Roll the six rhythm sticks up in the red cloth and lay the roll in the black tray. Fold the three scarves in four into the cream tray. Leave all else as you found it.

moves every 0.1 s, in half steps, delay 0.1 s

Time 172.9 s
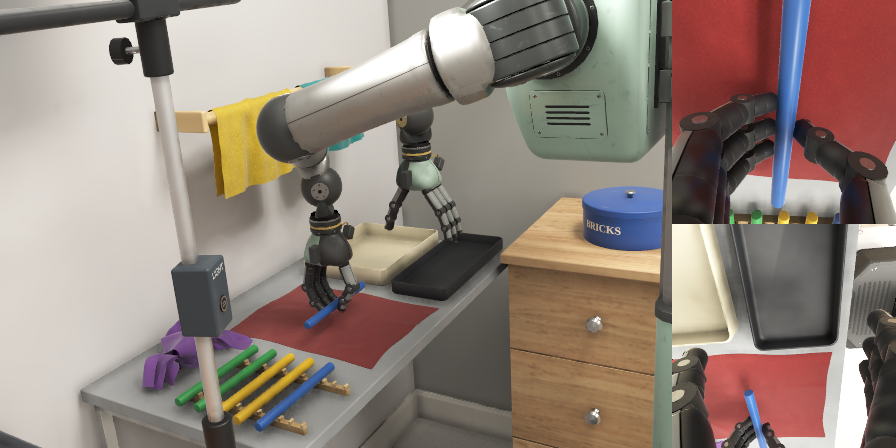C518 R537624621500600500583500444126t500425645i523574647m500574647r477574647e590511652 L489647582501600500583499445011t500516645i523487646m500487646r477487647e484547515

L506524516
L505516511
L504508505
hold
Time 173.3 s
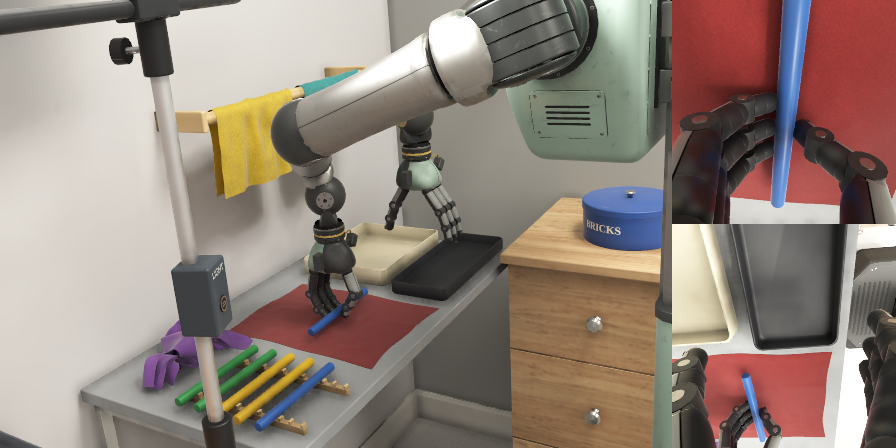C518 R537624621500600500583500444126t500425645i523574647m500574647r477574647e590511652 L490651585501600500583499445011t500516645i523487646m500487646r477487647e487549518

L500498497
L500498497
hold
L501500498
L501502498
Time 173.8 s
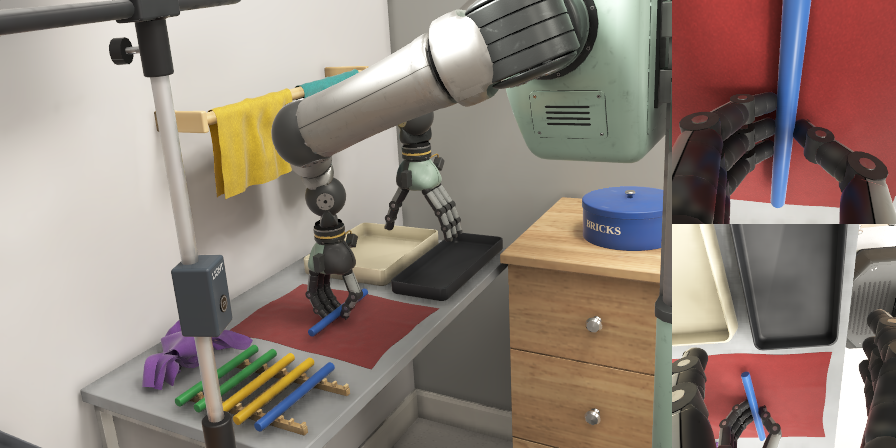C518 R537624620500600500583500444126t500425645i523574647m500574647r477574647e590511652 L490651585500600500583500445011t500516645i523487646m500487646r477487647e487549518

L501502496
L501502496
L501502496
L501502498
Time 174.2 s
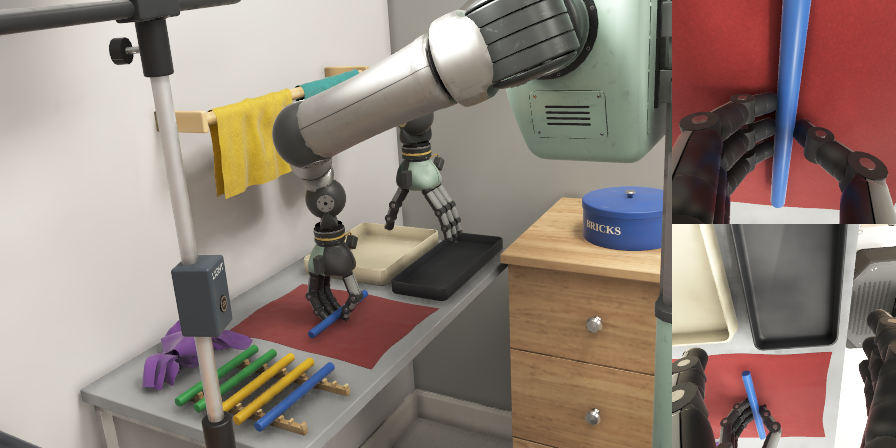C518 R537624620500600500583500444126t500425645i523574647m500574647r477574647e590511652 L490652585500600500583500445011t500516645i523487646m500487646r477487647e488549518

L501504498
hold
L501502496
L501502496
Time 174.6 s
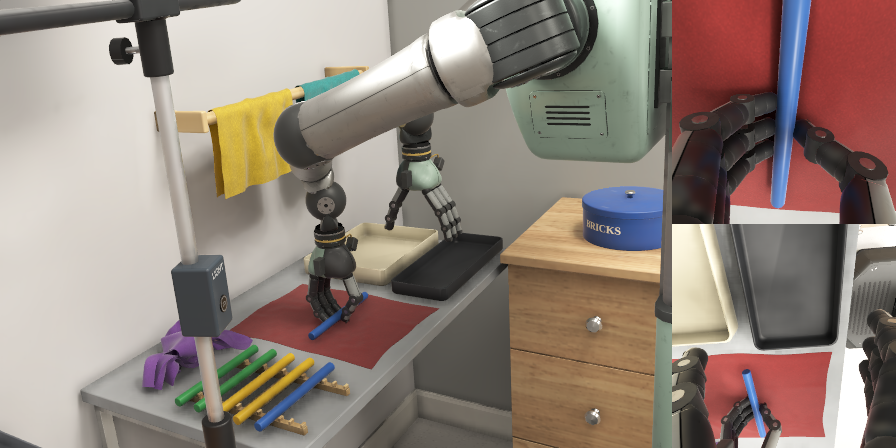C518 R537624621500600500583500444126t500425645i523574647m500574647r477574647e590511652 L490653585500600500583500445011t500516645i523487646m500487646r477487647e488550519

L501504496
L501498498
hold
hold
L501498496
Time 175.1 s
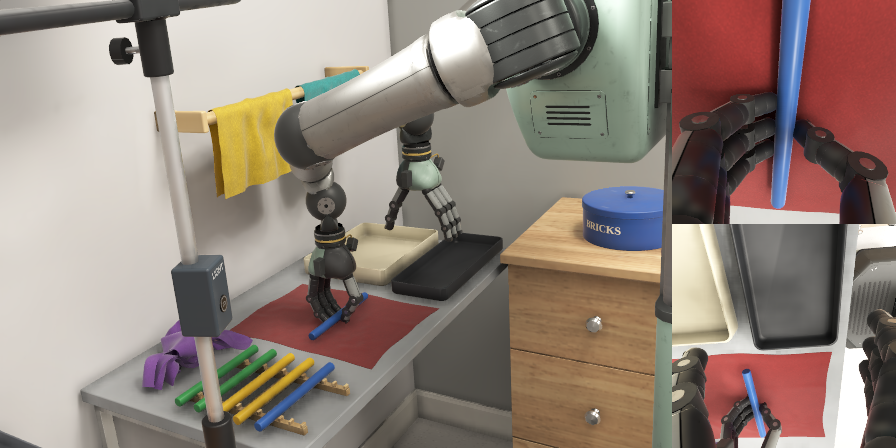C518 R537624620500600500583500444126t500425645i523574647m500574647r477574647e590511652 L490653585500600500583500445011t500516645i523487646m500487646r477487646e488550519

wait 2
L501498498
Lt500495498i500502499m500502499r500501499
Lt500502500i500496500m500496500r500496500
Lt500507500i500493500m500493500r500493500
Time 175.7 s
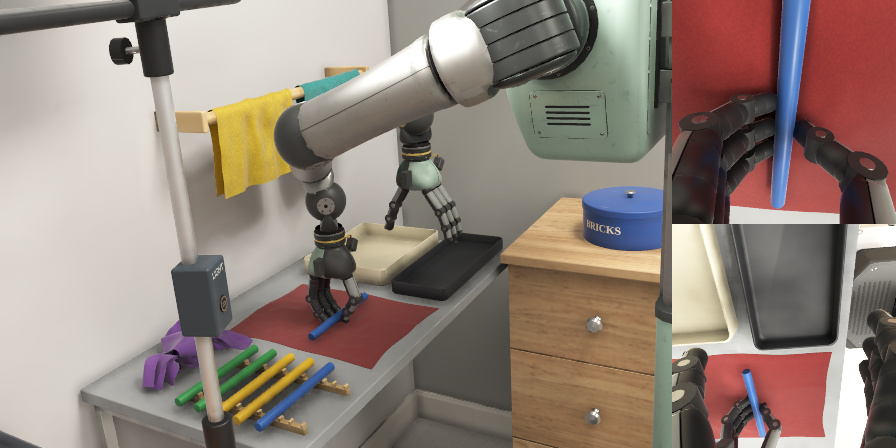C518 R537624620500600500583500444126t500425645i523574647m500574647r477574647e590511652 L490653585500600500583500445012t500516645i523486646m500486646r477486646e488550518

Lt500507500i500493500m500493500r500493500
Lt500506500
Li500498500m500498500r500498500
Lt500501500
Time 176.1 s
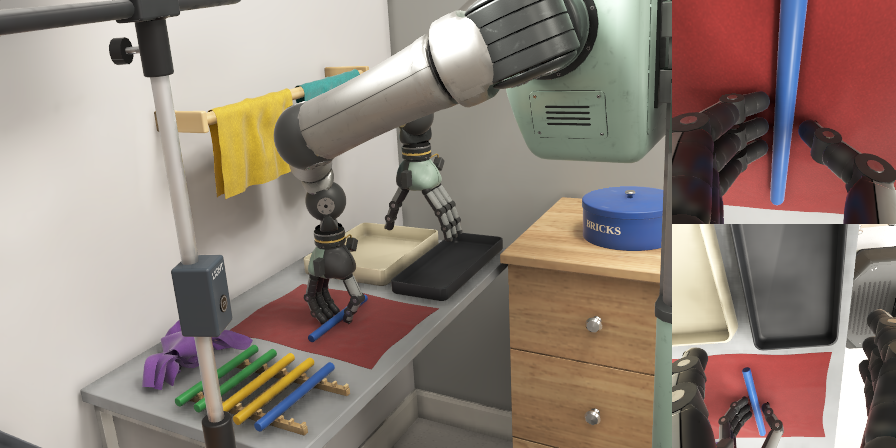C518 R537624620500600500583500444126t500425645i523574647m500574647r477574647e590511652 L490653585500600500583500445026t500522645i523479646m500479646r477479646e488550519

hold
hold
hold
hold
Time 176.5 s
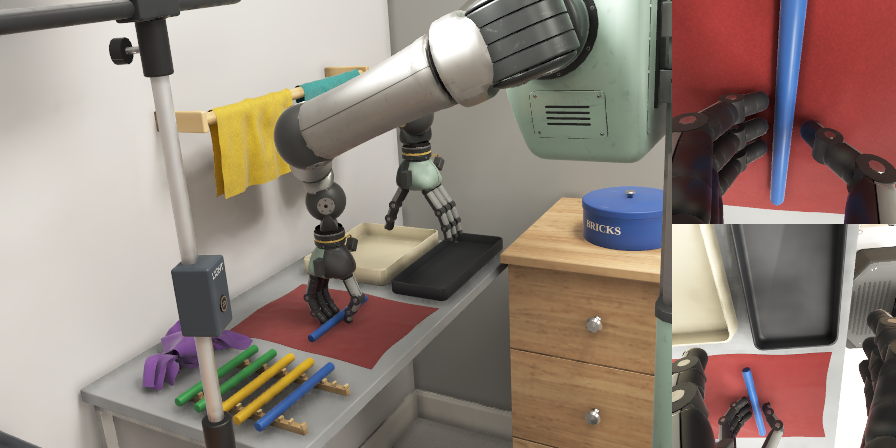C518 R537624620500600500583500444126t500425645i523574647m500574647r477574647e590511652 L490653585500600500583500445026t500523645i523479646m500479646r477479646e488550519

L501498496
hold
L501498496
hold
hold
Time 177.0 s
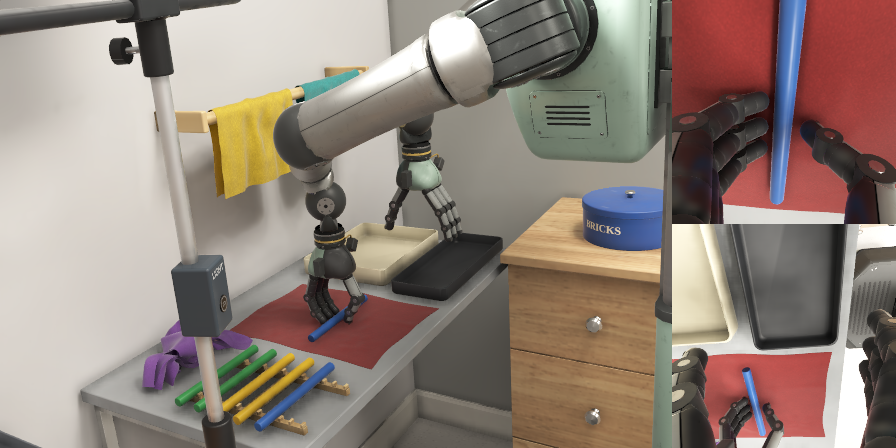C518 R537624620500600500583500444126t500425645i523574647m500574647r477574647e590511652 L490653585500600500583500445026t500523645i523479646m500479646r477479646e488550518

L501490498
L501480498
L501472496500500503500
L498466489
L498466479502500501500
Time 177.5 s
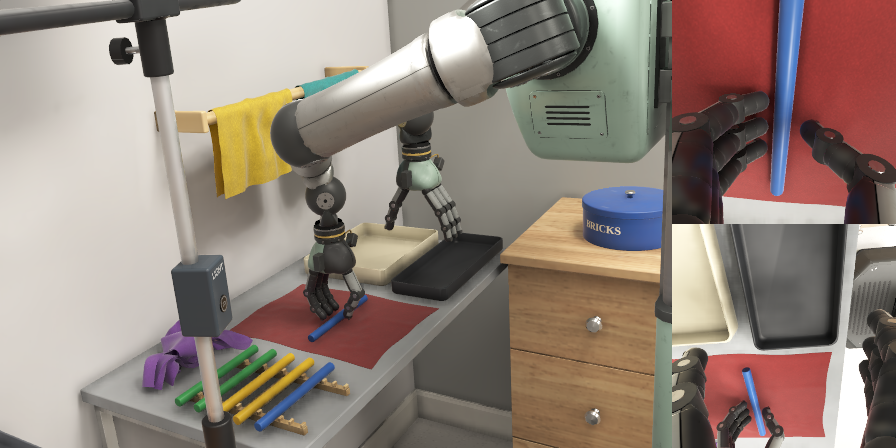C518 R537624621500600500583500444126t500425645i523574647m500574647r477574647e590511652 L490650585500600500583500445026t500523645i523479646m500479646r477479646e487549517

L496472470503500502500
L494478467502500504500
L493480465502500504500
L495480465502500504500
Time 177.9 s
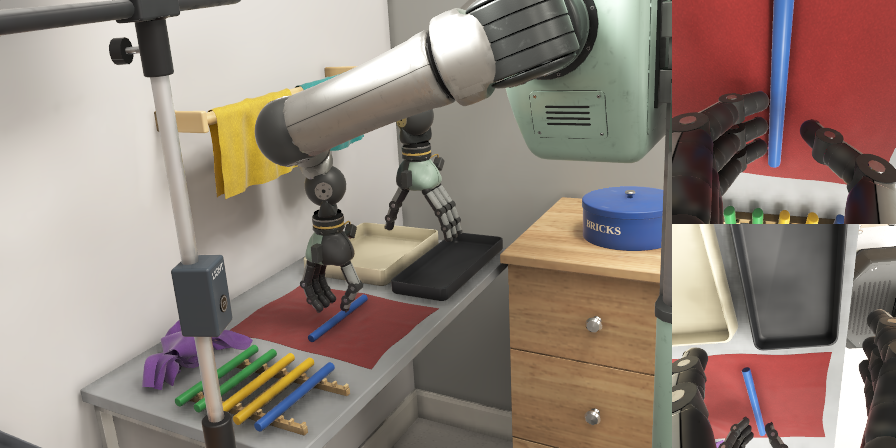C518 R537624620500600500583500444126t500425645i523574647m500574647r477574647e590511652 L489644580497600502583503445026t500523645i523479646m500479646r477479646e482546511

L495480465504500505500
L495484472
L498488479500500503500
hold
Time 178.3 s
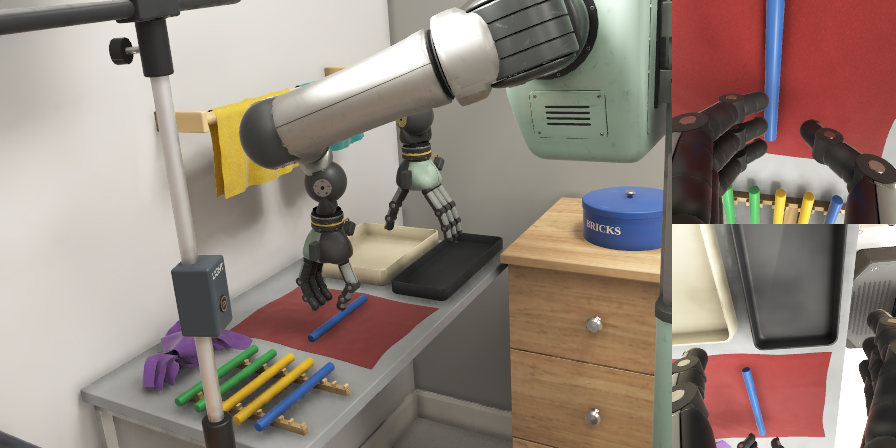C518 R537624620500600500583500444126t500425645i523574647m500574647r477574647e590511652 L487640573494600504583507445026t500523645i523479646m500479646r477479646e478545502

hold
hold
hold
hold
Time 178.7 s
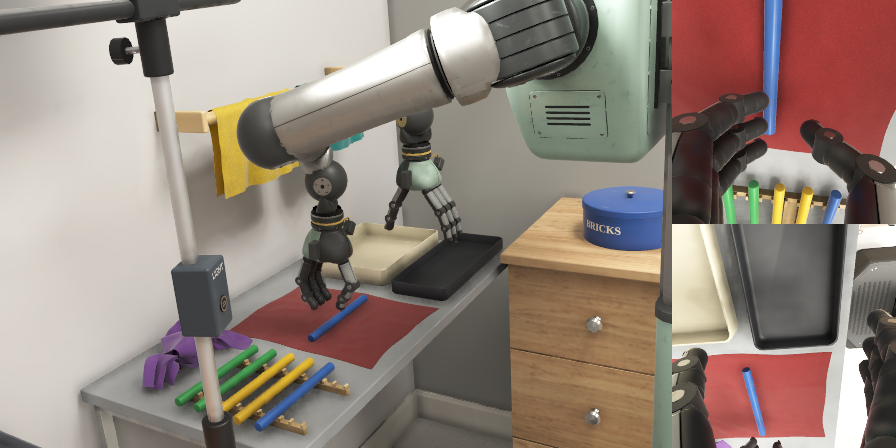C518 R537624620500600500583500444126t500425645i523574647m500574647r477574647e590511652 L487640572494600504583507445026t500523645i523479646m500479646r477479646e477545502

Le504514498
Le510534492
Le514544490
L501500496e517544490
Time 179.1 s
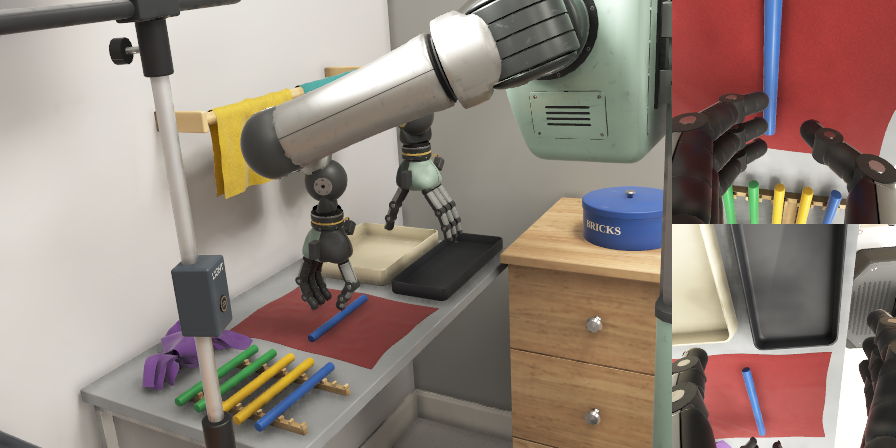C518 R537624620500600500583500444126t500425645i523574647m500574647r477574647e590511652 L487639572494600504583507445026t500523645i523479646m500479646r477479646e478548501

Le515536493
L500498497
hold
hold
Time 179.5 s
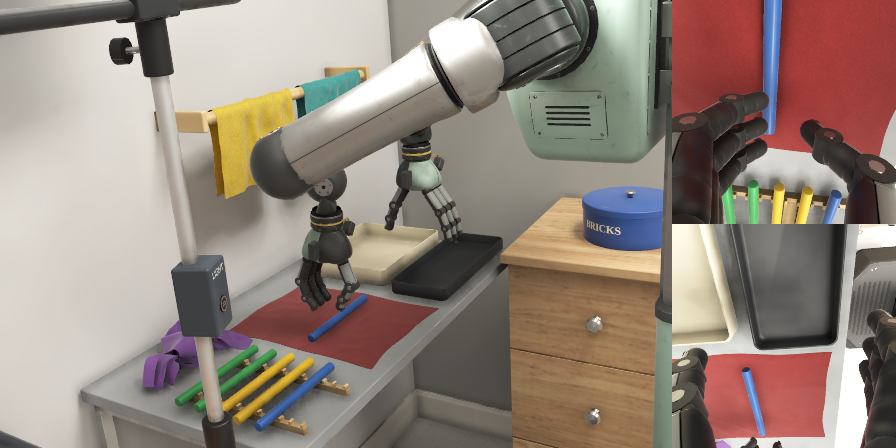C518 R537624620500600500583500444126t500425645i523574647m500574647r477574647e590511652 L487639572494600504583507445026t500523645i523479646m500479646r477479646e481555499

hold
L498498479502500501500
L494498457503500502500e480484459
L490500434504500505500e468462441
L487500418504500508500e464452426
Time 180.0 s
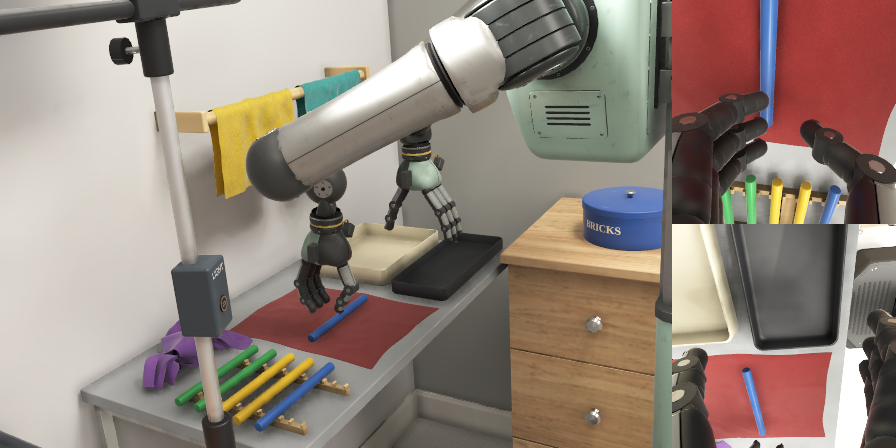C518 R537624621500600500583500444126t500425645i523574647m500574647r477574647e590511652 L487640568493600505583509445026t500523645i523479646m500479646r477479646e479554494

L487500408504500508500e473468413
L485500406505500506500e486486402
L486498409505500506500e494490401
L486500409506500509500
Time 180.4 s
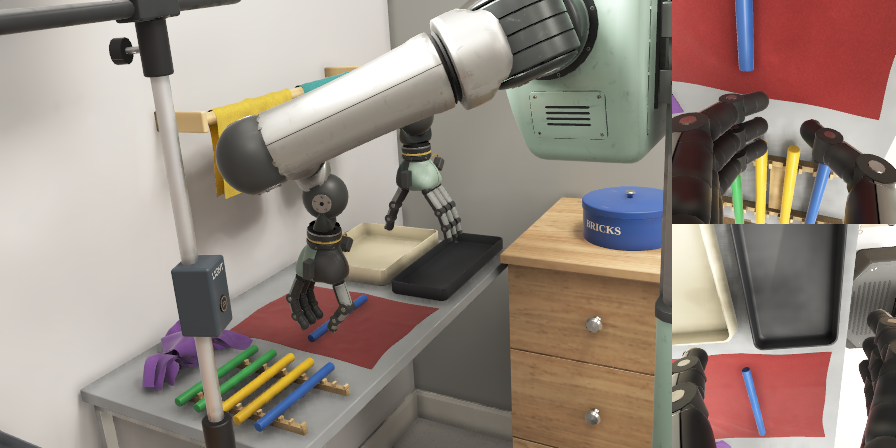C518 R537624620500600500583500444126t500425645i523574647m500574647r477574647e590511652 L483640549487599508582515445026t500523645i523479646m500479646r477479646e473547476

L487500408506500509500
L486500409505500506500
L486500409505500506500
L486502412504500508500
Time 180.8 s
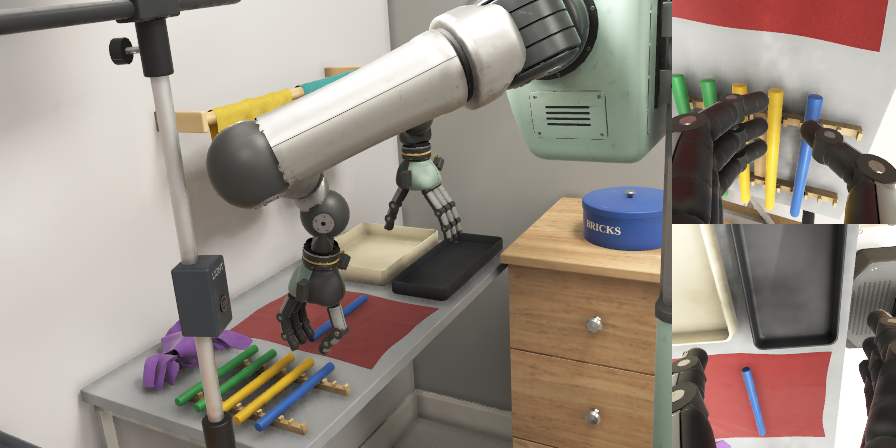C518 R537624620500600500583500444126t500425645i523574647m500574647r477574647e590511652 L480640529481597513581522446026t500523645i523479646m500479646r477479646e475544453

L483512427503500507500
L482524443502500504500
L482532463
L487534481
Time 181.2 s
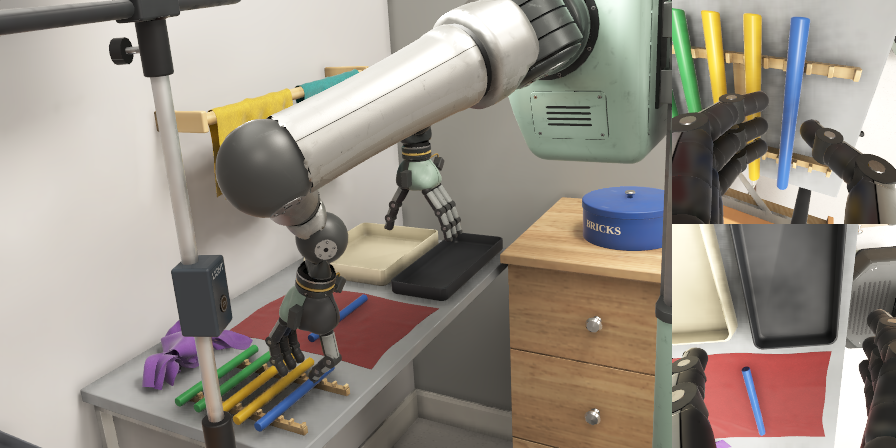C518 R537624620500600500583500444126t500425645i523574647m500574647r477574647e590511652 L476643513477596515580527447026t500523645i523479646m500479646r477479646e481541434

L491530491
L498524496
L500516500
L502510501
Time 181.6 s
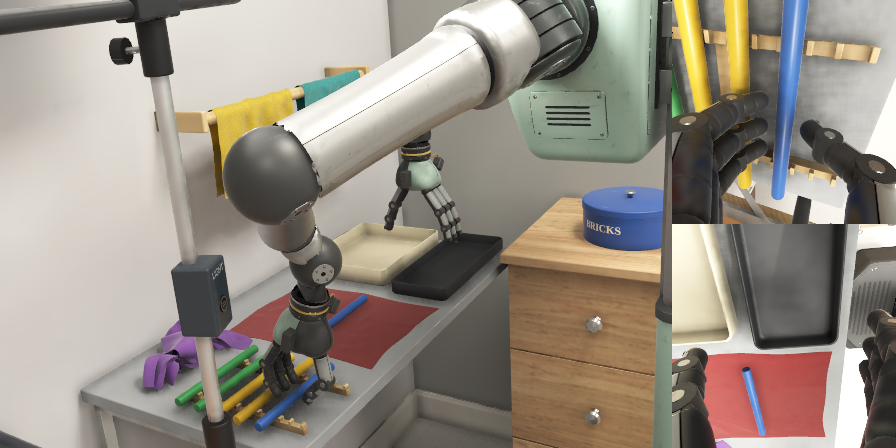C518 R537624620500600500583500444126t500425645i523574647m500574647r477574647e590511652 L474650510477596515580527447026t500523645i523479646m500479646r477479646e483543432

hold
hold
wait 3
L503498502
hold
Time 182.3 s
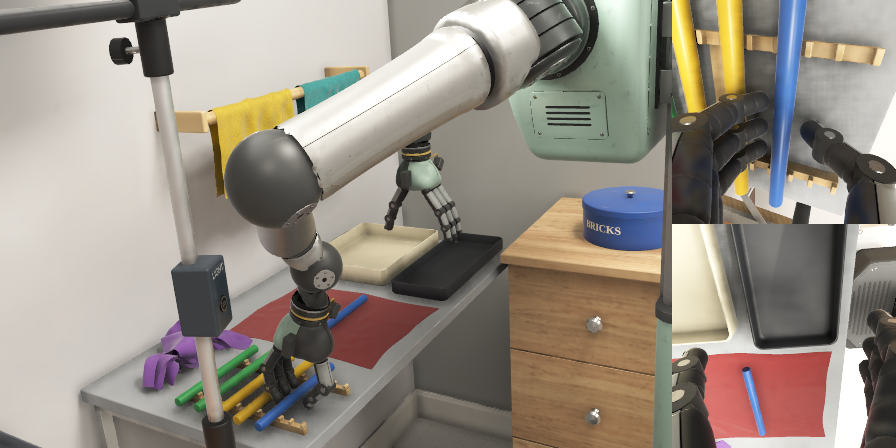C518 R537624620500600500583500444126t500425645i523574647m500574647r477574647e590511652 L474651510477596515580527447026t500523645i523479646m500479646r477479646e483544433

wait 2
Lt500497500i500503500m500503500r500503500
Lt500495500i500505500m500505500r500504500
Lr500504500
Lt500496500i500505500m500505500r500505500
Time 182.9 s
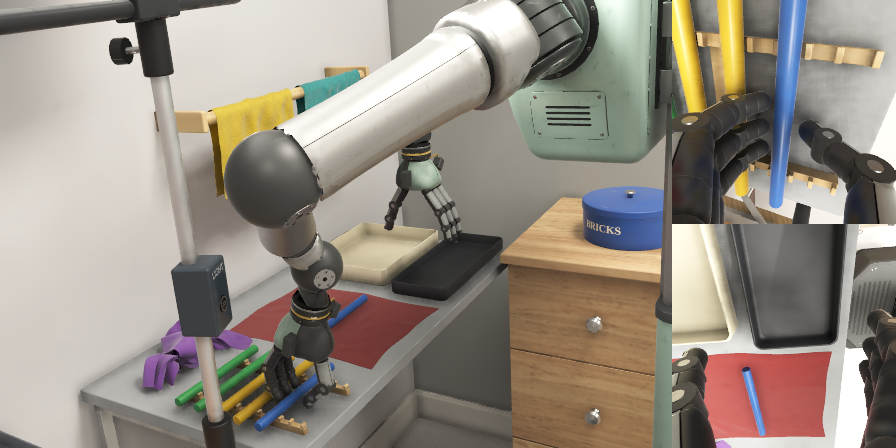C518 R537624620500600500583500444126t500425645i523574647m500574647r477574647e590511652 L474651511477596515580527447022t500521645i523481646m500481646r477481646e483544433

Lt500496500i500505500m500505500r500505500
Lt500496500i500505500m500505500r500505500
Lt500501500i500505500m500505500r500505500
Lt500499500i500501500m500501500r500501500
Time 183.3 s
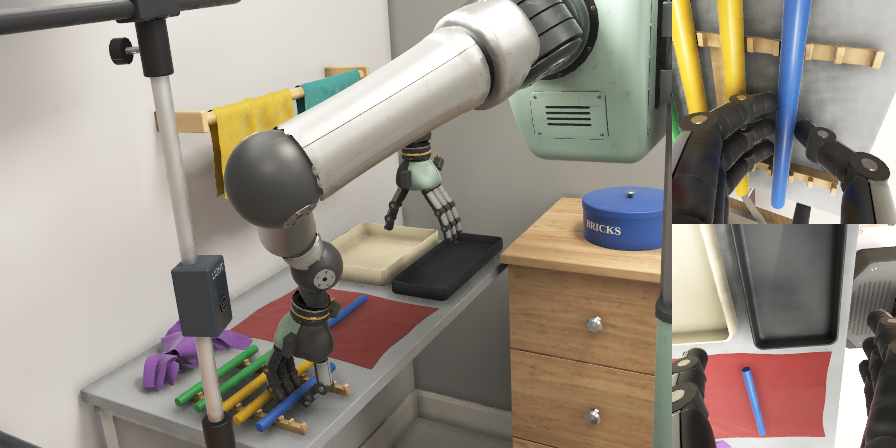C518 R537624620500600500583500444126t500425645i523574647m500574647r477574647e590511652 L474651511477596515580527447013t500517645i523487647m500487647r477486647e483544433

Lt500495498i500502499m500502499r500501499
Lt500491496i500503498m500503498r500502498
Lt500491496r500503498
Li500504498m500504498r500504498
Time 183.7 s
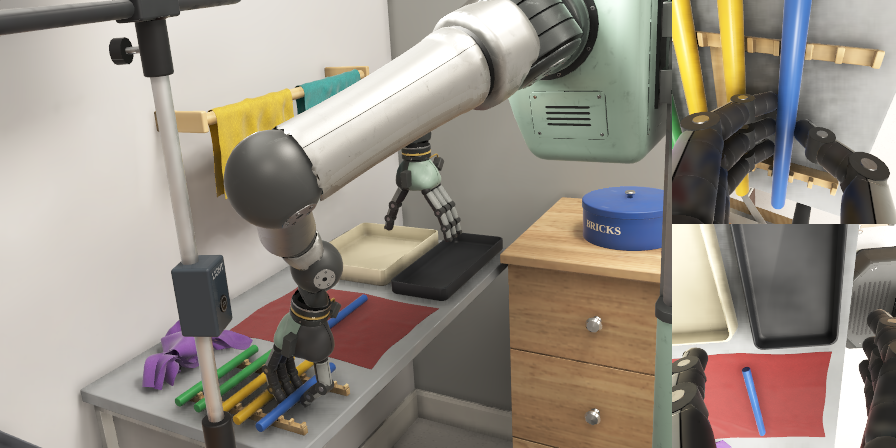C518 R537624620500600500583500444126t500425645i523574647m500574647r477574647e590511652 L474651511477596515580527447012t500516644i523487647m500487647r477486646e483544433

Lt500492498
Lt500493498i500505498m500505498
Lr500504499
L503494500
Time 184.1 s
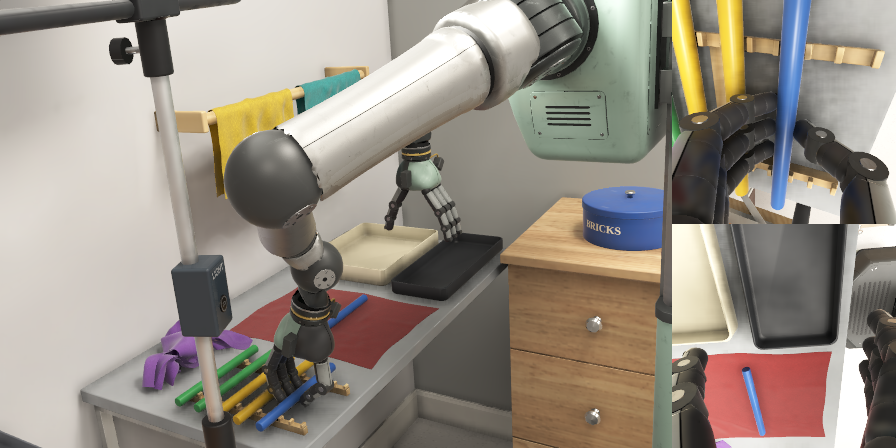C518 R537624620500600500583500444126t500425645i523574647m500574647r477574647e590511652 L474651511477596515580527447012t500516644i523487646m500487646r477486646e483544433

L503484500
L501474498
L501464498
L504458505
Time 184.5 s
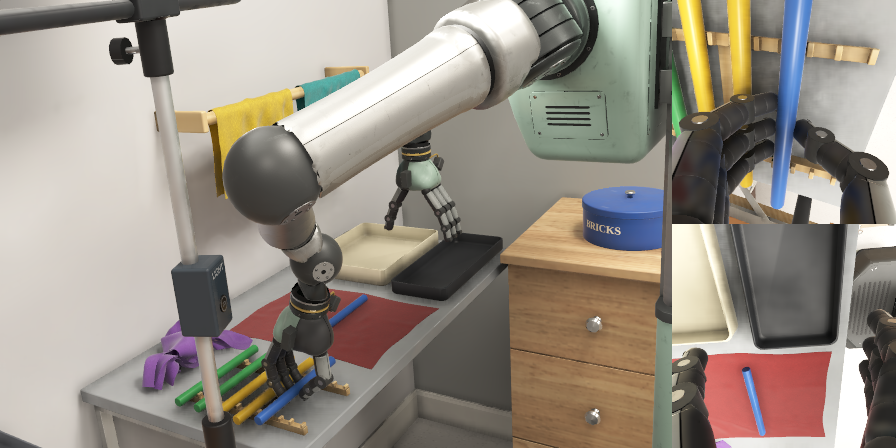C518 R537624620500600500583500444126t500425645i523574647m500574647r477574647e590511652 L474647510477596515580527447012t500516644i523487646m500487646r477486646e483543432

L506458516502500501500
L513468536502500504500
L521484561503500507500
L525494579504500508500e474526575
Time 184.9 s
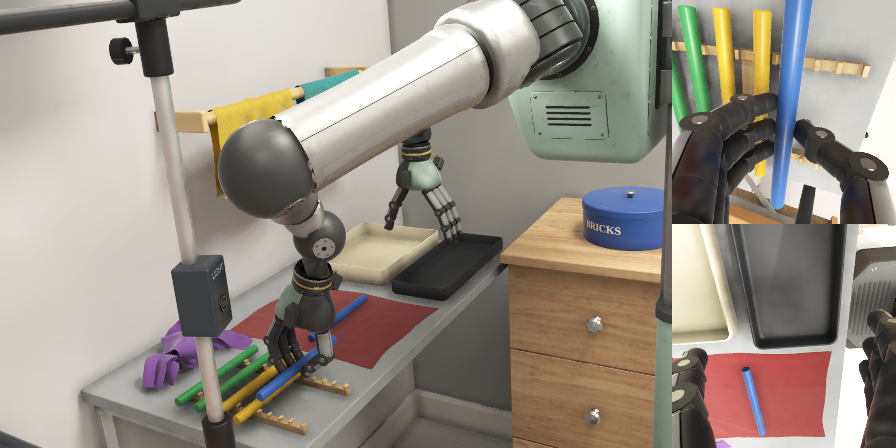C518 R537624620500600500583500444126t500425645i523574647m500574647r477574647e590511652 L475640516475595517579530447012t500516644i523487646m500487646r477486646e481541434

L526500582504500508500
L526498582504500508500
L527498580505500506500
L527498580505500506500
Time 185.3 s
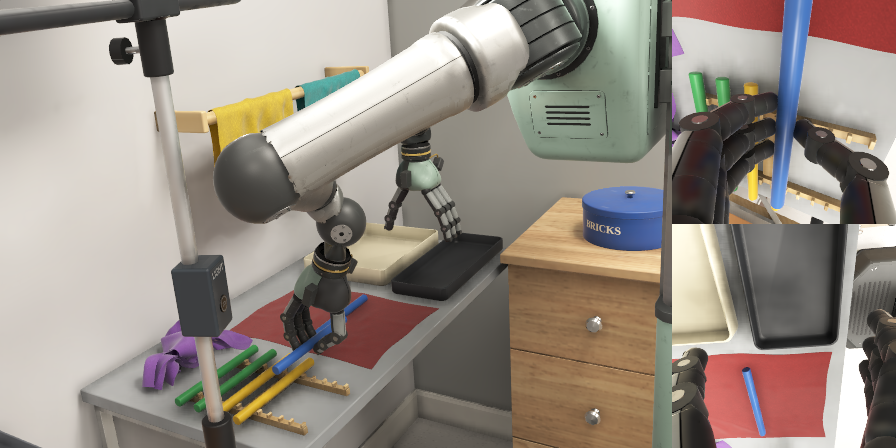C518 R537624620500600500583500444126t500425645i523574647m500574647r477574647e589511652 L480640534470593520578536448012t500516644i523487646m500487646r477486646e477547450

L527498580504500508500e495526590
L526498577504500508500e499522588
L527498580504500508500e505522589
L526498582504500508500e509520587
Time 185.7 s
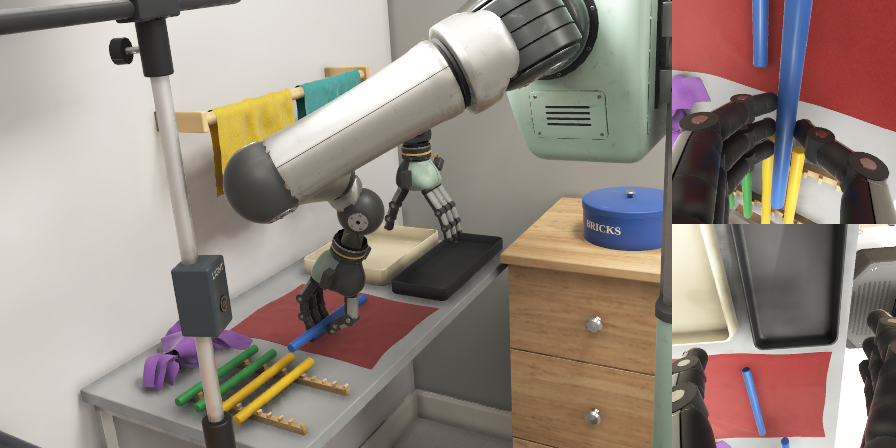C518 R537624620500600500583500444126t500425645i523574647m500574647r477574647e590511652 L486640552465591523576542449012t500516644i523487646m500487646r477486646e476553469

L525498579507500507500e517518580
L526500577507500507500e519516577
L526502577504500508500
L523508568503500507500
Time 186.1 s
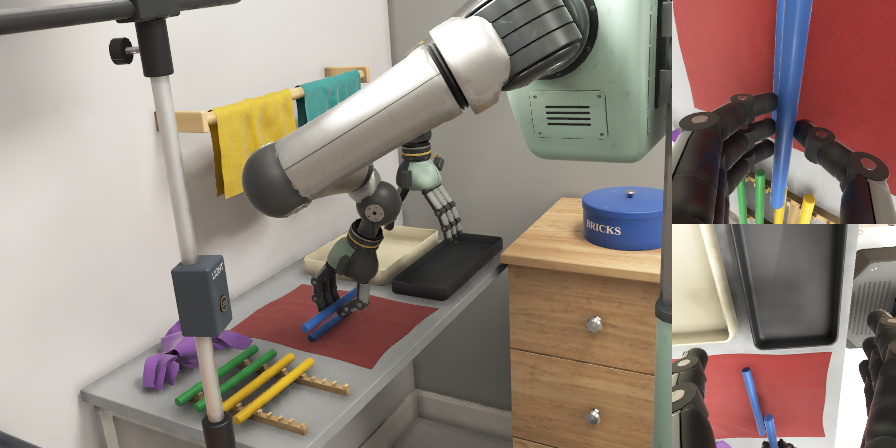C518 R537624620500600500583500444126t500425645i523574647m500574647r477574647e590511652 L491640570460588527573548451012t500516644i523487646m500487646r477486646e479558487

L518520547502500504500
L511528530e520526514
L509532519e518526503
L506526512
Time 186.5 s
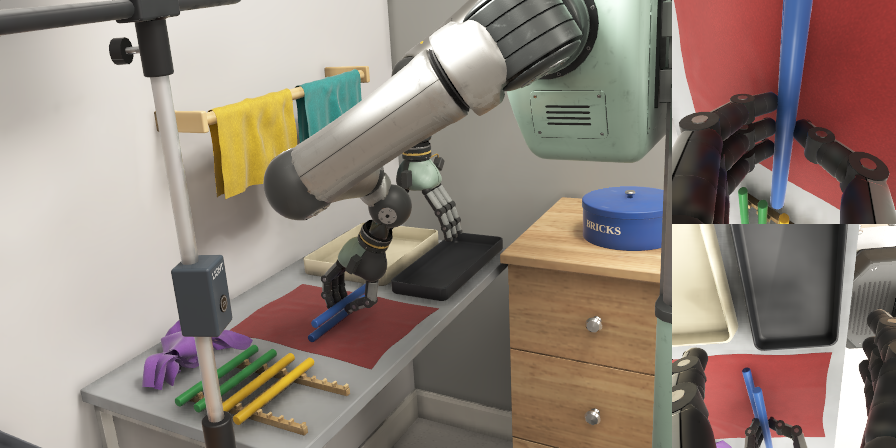C518 R537624621500600500583500444126t500425645i523574647m500574647r477574647e590511652 L494645580458587527572550452012t500516644i523487646m500487646r477486646e485562497

L505518506
L502512501
L500510500
L498508499
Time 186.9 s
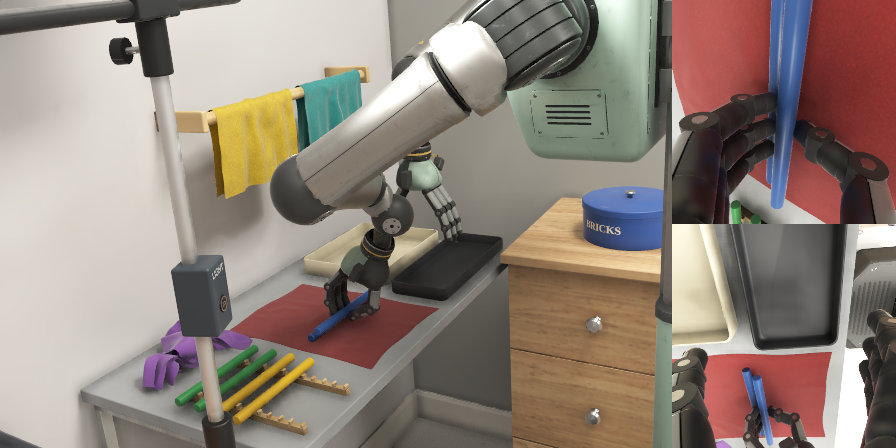C518 R537624620500600500583500444126t500425645i523574647m500574647r477574647e590511652 L495650582458586527572550452012t500516644i523487646m500487646r477486646e486565498

L501506498
L500504497
hold
hold
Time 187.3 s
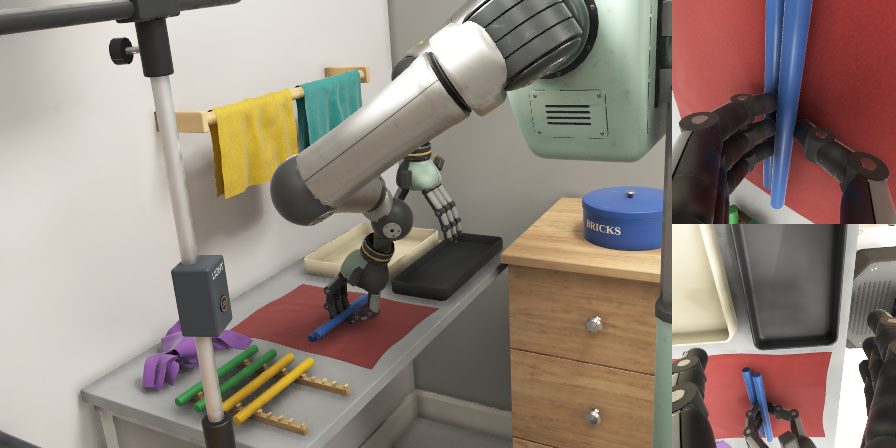C518 R537624620500600500583500444126t500425645i523574647m500574647r477574647e590511652 L494651582458586528572550452012t500516644i523487646m500487646r477486646e486565498

hold
hold
hold
L501498496
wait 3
Lt500496499i500502500m500502500r500502500
Lt500499500i500501500m500501500r500501500
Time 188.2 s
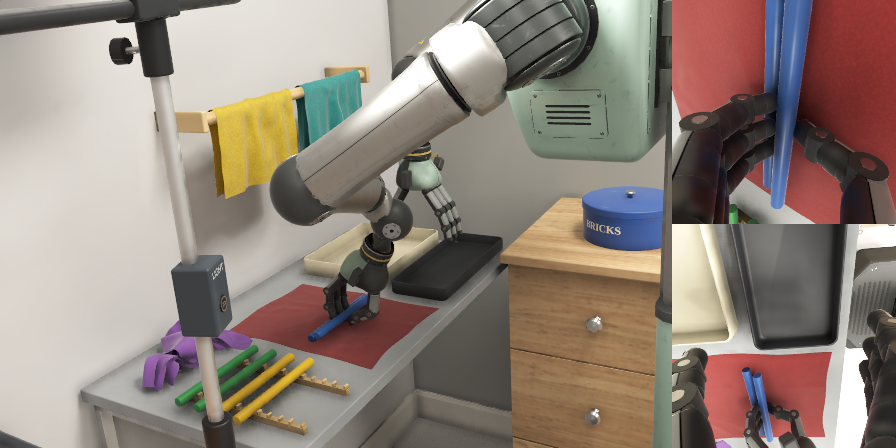C518 R537624620500600500583500444126t500425645i523574647m500574647r477574647e590511652 L494651582458586528572550452012t500516644i523487646m500487646r477486646e486565498

Lt500501500i500499500m500499500r500499500
hold
Lt500501500i500499500m500499500r500499500
Lt500501500i500498500m500498500r500498500
